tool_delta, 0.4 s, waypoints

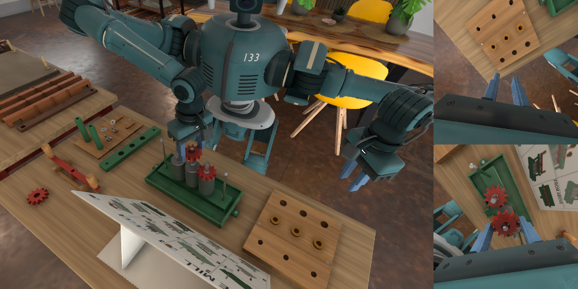R -47 487 444, -1 100 0, -73 -1 -69, 56. L 338 446 330, -1 100 -1, -22 1 98, 27. Base. Camera 1475, 3 72 70, 100 -5 0

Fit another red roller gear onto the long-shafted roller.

R500500510500500500490 L500500500 B500500500
